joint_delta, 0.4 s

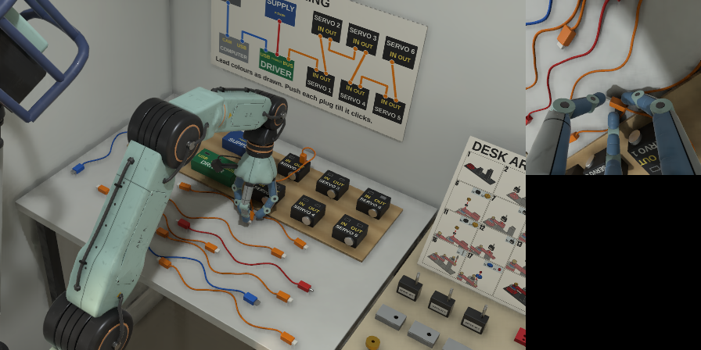R joints 0 18 86 -4 78 -14, 466 -16 26, -26 -6 -96, 93 25 -27, 28, tips 0 -22 146, 19 11 146, -19 11 147. Torso joints 56. Base. Camera -564 -673 1152, 66 40 -64, 56 -83 5

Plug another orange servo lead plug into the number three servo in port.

R500503503500493501501i500500501m499500500
